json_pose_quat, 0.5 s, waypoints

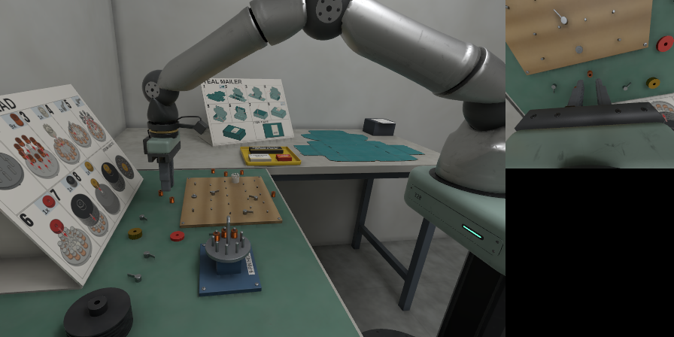R 696 -171 850, 0 0 -100, 12 99 0, 22. Base. Camera 588 476 1133, -14 -93 -35, -99 14 4
{"arm": {"position": [0.696, -0.171, 0.850], "rotation": [0.000, -0.058, -0.998, -0.001], "gripper": 0.022}, "base": [0.000, 0.000, 0.000]}

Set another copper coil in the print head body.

{"arm": {"position": [0.697, -0.169, 0.821]}}
